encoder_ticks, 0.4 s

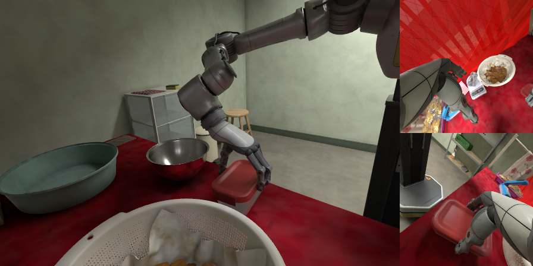R joints 37 74 -50 109 111 -63 -69, 501 -334 66, 0 0 -100, -16 99 0, 96, tips 9 -6 134, 25 107 136, 7 105 136, -11 105 132. L joints 112 30 -66 88 -103 96 -100, 552 -109 465, 0 0 -100, -100 0 0, 104, tips 9 10 133, 25 -112 135, 6 -113 135, -11 -113 131. Torso joints 707. Camera 897 -69 360, -66 -67 -34, -69 72 -9
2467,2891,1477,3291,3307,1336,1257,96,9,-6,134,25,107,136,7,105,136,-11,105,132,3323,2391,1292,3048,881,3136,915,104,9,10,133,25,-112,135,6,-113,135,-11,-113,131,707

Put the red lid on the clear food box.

2467,2891,1477,3291,3307,1336,1257,98,9,-6,134,25,108,137,7,107,136,-11,108,131,3323,2391,1292,3048,881,3136,915,104,9,10,133,25,-112,135,6,-113,135,-11,-113,131,707
